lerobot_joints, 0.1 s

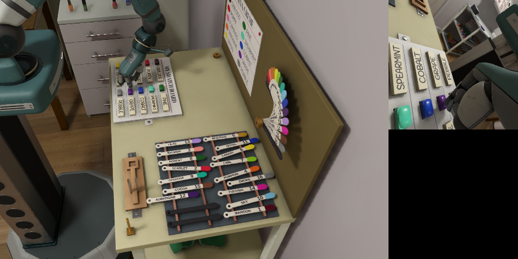R joints -29 47 112 60 165, 339 150 839, -12 11 -99, -75 -66 2, 0, tips 21 44 80, 17 48 124, 6 44 75. Torso joints 674. Base. Camera 444 -782 1633, 9 66 -75, 99 -12 2
{"j1.pos": -29.3, "j2.pos": 46.9, "j3.pos": 112.0, "j4.pos": 60.3, "j5.pos": 165.2, "grip.pos": 0, "thumb_x.pos": 21.0, "thumb_y.pos": 43.9, "thumb_z.pos": 80.4, "index_x.pos": 17.2, "index_y.pos": 47.7, "index_z.pos": 124.5, "middle_x.pos": 6.2, "middle_y.pos": 43.8, "middle_z.pos": 74.5, "t1.pos": 674.4, "forward.pos": 0.0, "left.pos": 0.0, "turn_left.pos": 0.0}

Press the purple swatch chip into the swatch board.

{"j1.pos": -28.2, "j2.pos": 46.7, "j3.pos": 109.7, "j4.pos": 62.9, "j5.pos": 165.1, "grip.pos": 0, "thumb_x.pos": 21.0, "thumb_y.pos": 44.3, "thumb_z.pos": 80.4, "index_x.pos": 17.2, "index_y.pos": 48.7, "index_z.pos": 124.5, "middle_x.pos": 6.0, "middle_y.pos": 43.4, "middle_z.pos": 74.9, "t1.pos": 675.1, "forward.pos": -0.2, "left.pos": 0.0, "turn_left.pos": 0.0}
